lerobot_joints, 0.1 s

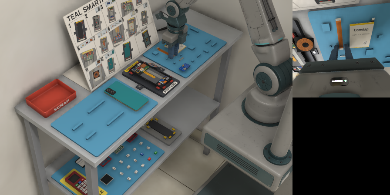R joints 10 31 7 115 -6 34 -3, 512 -38 18, 0 0 -100, 7 -100 0, 20. Torso joints 493. Base. Camera -347 1124 1134, 47 -55 -69, -74 -67 4
{"j1.pos": 10.3, "j2.pos": 30.9, "j3.pos": 6.9, "j4.pos": 115.3, "j5.pos": -6.5, "j6.pos": 34.3, "j7.pos": -3.0, "grip.pos": 19, "t1.pos": 493.0, "forward.pos": 0.0, "left.pos": 0.0, "turn_left.pos": 0.0}

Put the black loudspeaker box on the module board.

{"j1.pos": 10.4, "j2.pos": 30.2, "j3.pos": 7.0, "j4.pos": 115.2, "j5.pos": -6.4, "j6.pos": 35.1, "j7.pos": -3.1, "grip.pos": 25, "t1.pos": 493.1, "forward.pos": -0.2, "left.pos": 0.0, "turn_left.pos": 0.0}
